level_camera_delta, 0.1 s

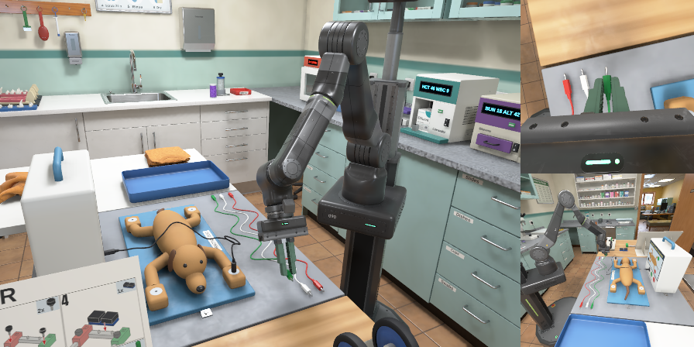R 77 521 743, 15 86 -48, -95 0 -31, 11. Base. Camera 583, 1 35 94, 100 -2 0

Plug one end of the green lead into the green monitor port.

R462474519500517500489 B500500500
